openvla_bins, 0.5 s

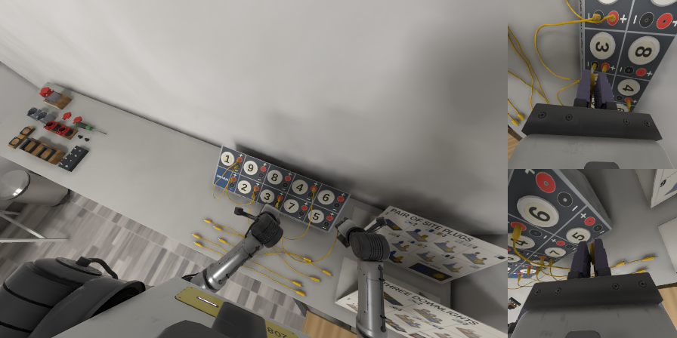R 342 226 679, 6 2 100, 65 76 -5, 11. L 47 168 692, 5 -8 100, 48 -87 -9, 11. Base. Head 20 69. Camera 912, 0 -36 -93

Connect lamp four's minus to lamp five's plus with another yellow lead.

130 127 174 123 100 121 0 206 103 107 124 189 126 0 128 128 128 128 128
